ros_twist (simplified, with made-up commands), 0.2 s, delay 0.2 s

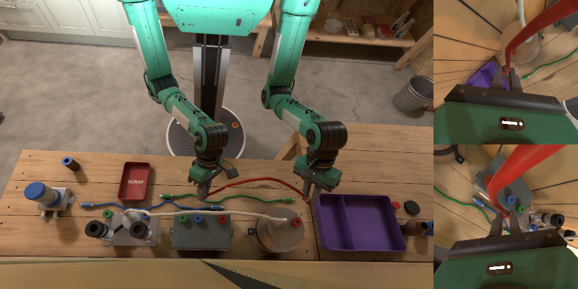R 619 -17 179, 52 -8 -85, 66 -60 46, 16. L 639 294 242, 53 8 -84, -64 -61 -46, 15. Base. Camera 800 -24 880, -45 6 -89, -1 100 7

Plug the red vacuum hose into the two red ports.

right_twist: {linear: {x: 0.077, y: 0.088, z: -0.011}, angular: {x: 0.64, y: -0.04, z: -0.24}}
right_gripper: {position: 0.000}
left_twist: {linear: {x: 0.072, y: -0.024, z: -0.012}, angular: {x: -0.67, y: -0.03, z: 0.20}}
left_gripper: {position: 0.000}
cmd_vel: {linear: {x: 0.000, y: 0.000}, angular: {z: 0.00}}
